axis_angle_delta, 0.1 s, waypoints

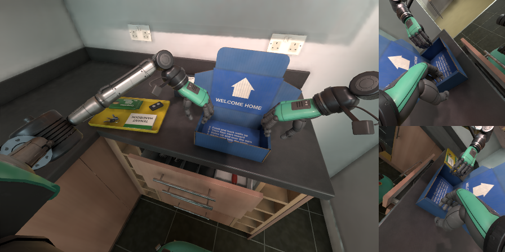R 493 -127 87, 10 2 -100, 3 100 3, 29, tips 15 25 124, 21 70 126, 4 67 124, -13 70 121, -28 72 110. L 495 134 85, 8 0 -100, -4 100 0, 31, tips 15 -25 124, 21 -71 125, 4 -71 126, -12 -71 122, -28 -71 109. Base. Head 18 42. Camera 105 26 453, 66 24 -71, 31 -95 -2

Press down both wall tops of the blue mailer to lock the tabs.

right position: 0.1 -0.2 -1.3; rotation: -0.80 0.59 -0.06 1.9; gripper: 3.5; thumb: 0.0 0.0 0.0; index: 0.1 -0.4 -0.1; middle: -0.1 1.7 0.7; ring: 0.0 0.0 0.0; little: 0.0 -0.1 -0.1
left position: -0.4 -4.2 2.0; rotation: -0.98 0.20 0.00 11.4; gripper: 2.8; thumb: 0.0 0.0 0.0; index: 0.0 0.3 0.0; middle: 0.0 0.3 -0.1; ring: 0.0 0.1 -0.1; little: 0.0 0.0 0.0
base: 0.0 0.0 0.1
head: -0.7 -0.1
